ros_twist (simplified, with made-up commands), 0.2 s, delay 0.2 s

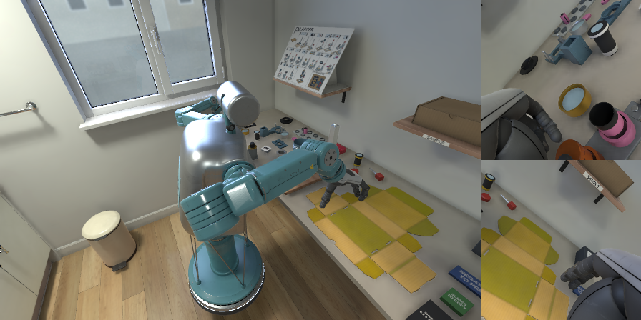R 381 -385 1042, 0 0 -100, 100 0 0, 96, tips 15 -12 123, 21 106 124, 4 106 125. L 233 684 821, 0 0 -100, -100 0 0, 9, tips 17 -30 106, 18 -64 107, 7 -43 70. Base. Camera 20 -790 1541, 15 81 -57, 97 -24 -9

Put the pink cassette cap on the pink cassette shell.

right_twist: {linear: {x: 0.000, y: 0.000, z: 0.000}, angular: {x: 0.00, y: 0.00, z: 0.00}}
right_gripper: {position: 0.096}
right_thumb: {thumb_x: 0.000, thumb_y: 0.000, thumb_z: 0.000}
right_index: {index_x: 0.000, index_y: 0.000, index_z: 0.000}
right_middle: {middle_x: 0.000, middle_y: 0.000, middle_z: 0.000}
left_twist: {linear: {x: 0.158, y: -0.135, z: 0.030}, angular: {x: -0.11, y: 0.01, z: 0.12}}
left_gripper: {position: 0.020}
left_thumb: {thumb_x: -0.003, thumb_y: 0.005, thumb_z: -0.002}
left_index: {index_x: -0.001, index_y: -0.008, index_z: -0.001}
left_middle: {middle_x: 0.000, middle_y: 0.000, middle_z: 0.000}
cmd_vel: {linear: {x: 0.000, y: 0.000}, angular: {z: 0.00}}
